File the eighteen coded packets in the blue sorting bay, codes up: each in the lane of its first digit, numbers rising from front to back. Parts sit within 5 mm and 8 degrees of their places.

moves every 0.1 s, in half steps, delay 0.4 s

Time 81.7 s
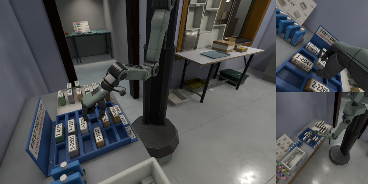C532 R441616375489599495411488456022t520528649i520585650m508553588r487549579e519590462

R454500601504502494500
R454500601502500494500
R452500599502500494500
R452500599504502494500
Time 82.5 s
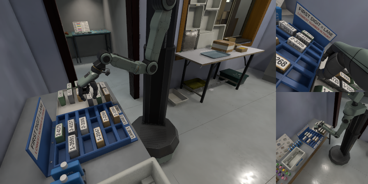C532 R421617419499600499410498457022t520528649i520585650m508553589r487549579e517592476

R488520525502500500500
R497514508
hold
hold
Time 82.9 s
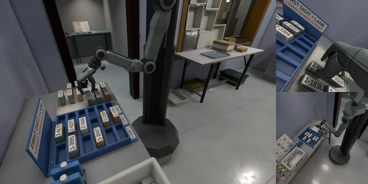C532 R414619435501600499409500458022t519528649i520585650m508553589r487549579e515592479

R500500500
R500502500
R500506500
R500512498500500502500
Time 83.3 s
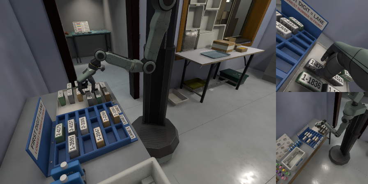C532 R413621437501600500409501458022t519528649i520585650m508553589r487549579e515592480

R502520498
R502524500
R500518500
R500512500
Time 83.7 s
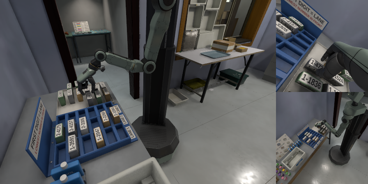C532 R413622437500600500409500458022t519528649i520585650m508553589r487549579e515592480

R500506500
R500502500
hold
hold
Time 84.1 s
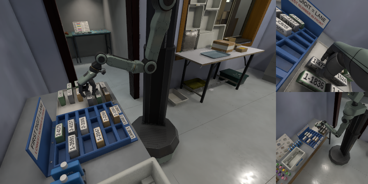C532 R413627437500600500409500458022t519528649i520585650m508553589r487549579e517592481

R500502500t500505500i500495500
R500506500t500506500i501494500
R500510500t500506500i501494500
R500510500t500502499i500498499
Rt501507498i501493498m500500499r500500499
R500500500t501513497i502487497m500499496r500500496
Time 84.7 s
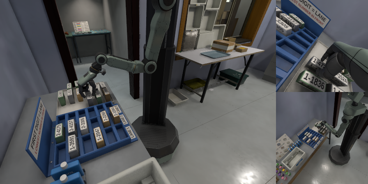C532 R413627437500600500409500458018t520530649i520582650m508553589r487549579e517592481

R500484500t501517496i502484496
R500462500m500500496r500500496
R500432500m500500496r500500497
R500410496t502516496m500500496r500500497
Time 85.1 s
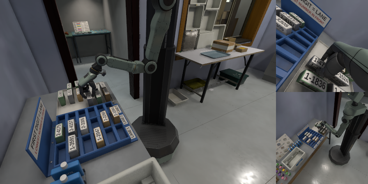C532 R413629437500600500409500458016t520532649i520580650m508553589r487549579e517592481

R500406478m500500496r500501497
R500416454
R498448426m500500496r500501497
R500478404
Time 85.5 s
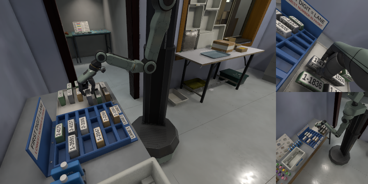C532 R413618437499600500409499458015t519532649i520580650m508552583r487549574e514591480

R500494396500498500500m500501497r500501497
R500496396
R500498396
R500500396
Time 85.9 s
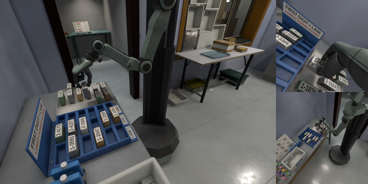C532 R413604428499600500409499458015t519532649i520580650m509552579r487550571e507589474

R500500396
R498498396
R500498396
R500500398
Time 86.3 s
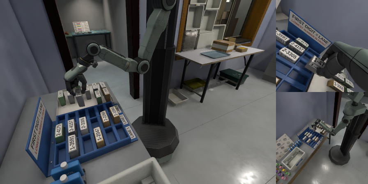C532 R412603402500600500410500457015t519532649i520580650m509553576r487551568e500584461

R500500398
R500498396498498502500
R498498396
R498500398
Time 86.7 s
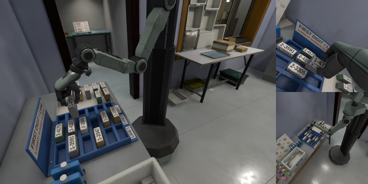C532 R412603381500600501410500457015t519532649i520580650m509553576r487551568e496579451

R500500402
R499504406
R500524428
R500548454
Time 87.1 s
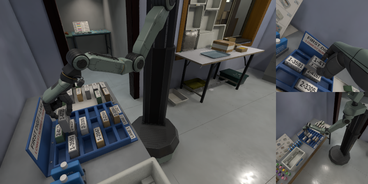C532 R412603356500600501410500457015t519532649i520580650m509553576r487551568e491566434

R498552480
R498538494
R500522500
R500508502
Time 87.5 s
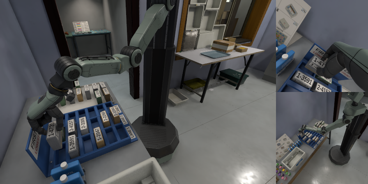C532 R412607337500600501410500457015t520532649i520580650m509553576r487551568e488555423

hold
hold
R500506502
R500514502
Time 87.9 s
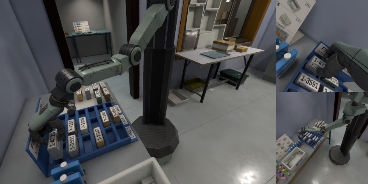C532 R412614335499600500410500456015t520532649i520580650m509553576r487551568e488554422

R500526502
R500536500
R500542500
R500542500
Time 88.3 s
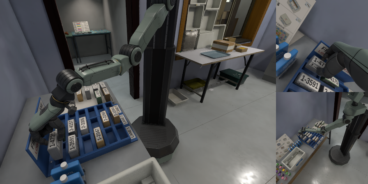C532 R411615336499600500410499456015t520532649i520580650m509553576r487551568e488555422

R500534500
R500522500
hold
R502502500
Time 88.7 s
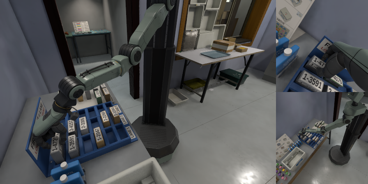C532 R411623336499600500410500457015t520532649i520580650m509553576r487551568e487553421

hold
hold
Rt502512497i502489497r500501500
Rt501504499i501496499r500501500
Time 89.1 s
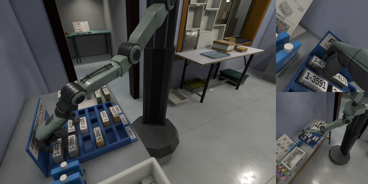C532 R411627336499600500410499457015t519532649i520580650m509553576r487551568e487552421

Rt500499500i500501500r500499500
Rr500499500
Rt500499500
Rt500499500i500501500
Rt500497500i499503500
Rt500496500i499503500
hold
Rt500499500
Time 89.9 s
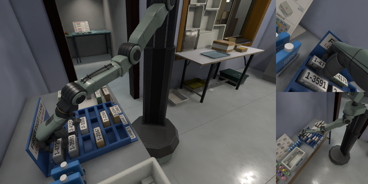C532 R412628336499600500410499457018t519530649i520582650m509553576r487551568e487552421

R500496500i500499500
R500482500
R498466504
R495454518
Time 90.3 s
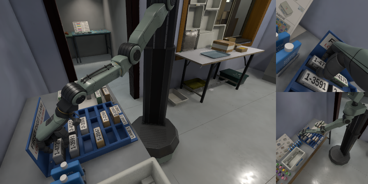C532 R412628336499600500410499457023t519527649i520585650m509553576r487551568e487552421

R491450533m500499505r500499505
R488460553500502500500i500501500m500498508r500498507
R480480579m500498509r500498508
R474498594500500500500m500500504r500499506
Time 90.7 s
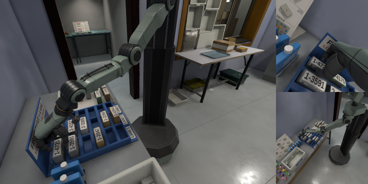C532 R411624336499600500410499457022t519527649i520584650m509553576r487551568e488554422

R468502602m499500503r500500504
R466500602m499500503r500500503
R466502600
R466502600m500501502
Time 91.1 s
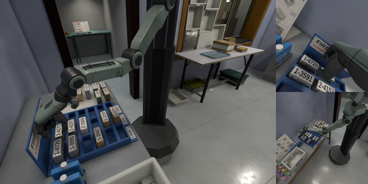C532 R409615347499600499410498457022t519527649i520585650m509551584r487548575e490564431

R466502600500500500500
R468500598m500501502
R468500598
R468500598
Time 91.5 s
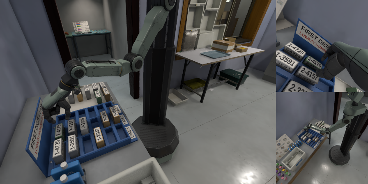C532 R402616369498600499410498457022t519527649i520585650m508551588r487548579e490573445

R468500598
R466500598500500502500
R466500598
R468502598
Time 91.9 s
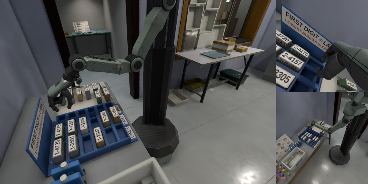C532 R394616394498600498410497457022t519527649i520585650m508552590r487548580e491579459

R466500598
R466500598
R464500595
R465504589
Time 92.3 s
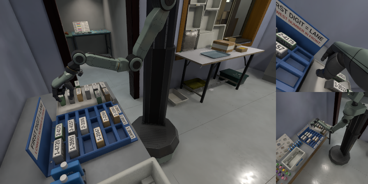C532 R387616416497600498410496457022t519527649i520585650m508552590r487548580e490581469

R470514580
R477522558
R487526531
R495522510
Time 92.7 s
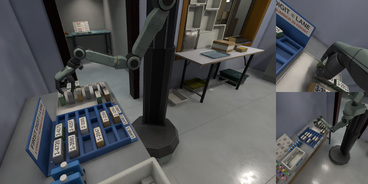C532 R380616435497600498410497457022t519527649i520585650m508552590r487548580e488581475

hold
R500502500
R500500500500500502500
hold
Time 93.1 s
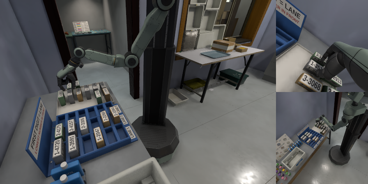C532 R375621448498600498410497457022t519527649i520585650m508552590r487548580e485580480

hold
R502506498
R502514498
R502520500502500500500
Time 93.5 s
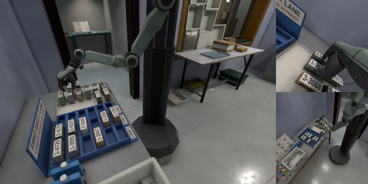C532 R375622448497600498410496457022t519527649i520585650m508552590r487548580e486581480

R500520500
R500518500
R500512500
R500506500
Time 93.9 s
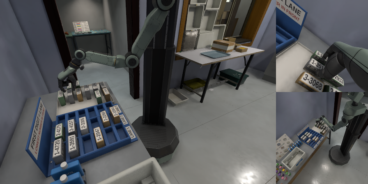C532 R375624448497600498410496457022t519527649i520585650m508552590r487548580e486581479

hold
hold
R500502500t500502500i500497500
R500506500t500505500i500494500
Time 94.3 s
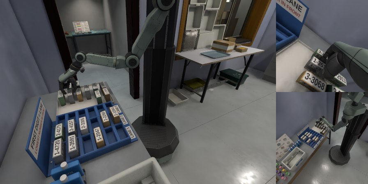C532 R375627448497600499410496457022t519527649i520585650m508552590r487548580e487581479

R502508500t500505500
R502508500t500504500i501494500
Rt500502499
R500500500t501507498i502490497m500500497r500500498
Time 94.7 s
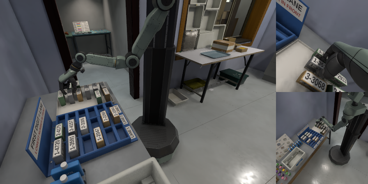C532 R375628448497600499410496457019t519529649i520583650m508552590r487548580e487581479

R500482500t501513497i502485496m500499496r500500496
R500460500t502516496i502485495m500500496
R500428500m500500496r500500496
R502404496i502486496m500500496r500500497
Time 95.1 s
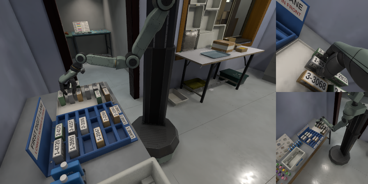C532 R375629448497600499410496457016t519531648i521580650m508552589r487548579e487581479

R512398481m500500496r500500497
R523412462m500500496r500501497
R539446437
R553476416m500500496r500501497
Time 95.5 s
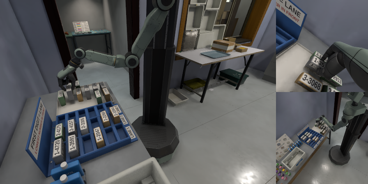C532 R375614448496600499410496457015t520532648i521579650m508552583r487548574e485580479

R560494406
R560498406m500501498r500501497
R559500408
R557500410m500502499r500502499
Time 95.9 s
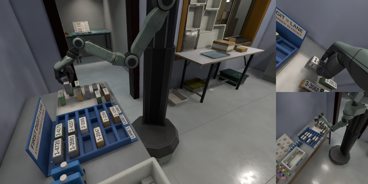C532 R382602437496600499410496457015t520532648i521579650m508552579r487549571e485580476

R557500408
R557498408498498498500
R559500408
R559498408
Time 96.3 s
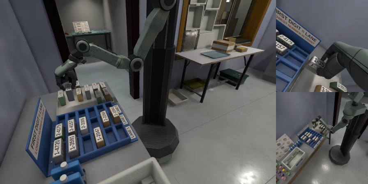C532 R396602414496600499410496457015t520532648i521579650m508553576r487551568e493582466

R557498408
R557500408
R557500410
R559500410
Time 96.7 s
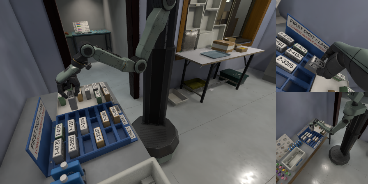C532 R409602394497600499410497456016t520532648i521579650m508554576r487552568e498582459

R559498408
R557500408
R557504410
R555512414
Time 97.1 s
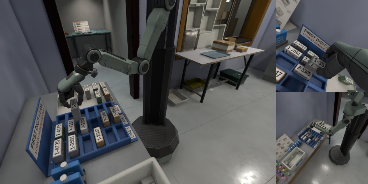C532 R421602374497600499410497456016t520532648i521579650m508554576r487552568e501580450

R543536435
R527556460
R511554483
R502538496
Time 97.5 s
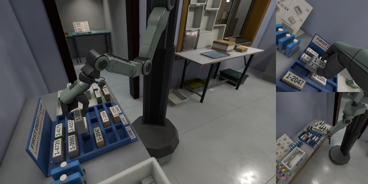C532 R434603354497600499410497456016t520532648i521579650m508554576r487552568e505577439

R500518502
hold
hold
hold
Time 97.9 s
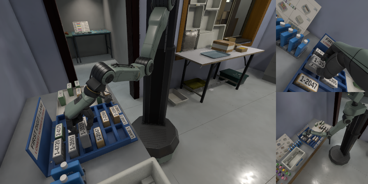C532 R437613348497600499410497456016t520532648i521579650m508554576r487552568e507577438

R498506502502502500500
R496514502504504500500
R498526500t503516496
R500538500
R502544500
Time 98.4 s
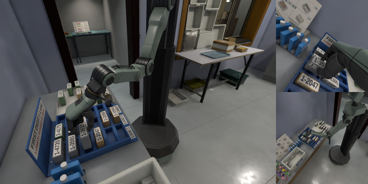C532 R437614348497600498410497456016t520532648i521579650m508554576r487552568e507577438

R500544500500500500500
R500534502
R500522502
R500510500
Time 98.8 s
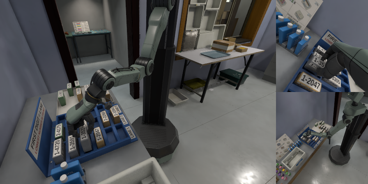C532 R437620348497600500409498458016t521532648i521579650m508554576r487552568e507577438

hold
hold
Rt501508499i501493499
Rt500499500i500499500
